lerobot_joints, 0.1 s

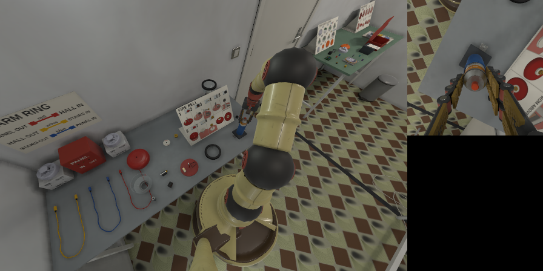R joints 42 14 33 91 0 42 6, 445 -378 169, 0 0 -100, 75 66 0, 43. Torso joints 255. Base. Camera 38 154 933, 47 -25 -85, -46 -89 0
{"j1.pos": 42.5, "j2.pos": 13.9, "j3.pos": 33.1, "j4.pos": 90.5, "j5.pos": 0.2, "j6.pos": 42.2, "j7.pos": 6.0, "grip.pos": 33, "t1.pos": 255.0, "forward.pos": 0.0, "left.pos": 0.0, "turn_left.pos": 0.0}

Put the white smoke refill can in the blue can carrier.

{"j1.pos": 42.5, "j2.pos": 14.7, "j3.pos": 33.9, "j4.pos": 90.5, "j5.pos": 0.3, "j6.pos": 40.4, "j7.pos": 5.9, "grip.pos": 26, "t1.pos": 255.0, "forward.pos": -0.1, "left.pos": 0.0, "turn_left.pos": 0.0}
